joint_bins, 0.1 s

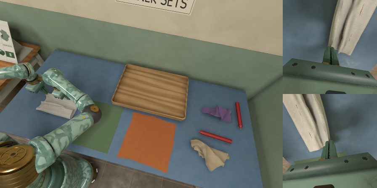R joints 68 20 -68 97 107 -128 26, 473 -71 73, 0 -1 -100, 100 -4 0, 2. L joints 73 26 -75 100 106 -117 18, 474 88 73, 1 -1 -100, -100 3 -1, 2. Torso joints 286. Base. Camera 118 -584 874, 53 7 -85, 22 -97 5

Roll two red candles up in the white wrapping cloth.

130 131 126 137 130 128 135 0 130 131 127 136 130 128 134 0 128 128 128 128
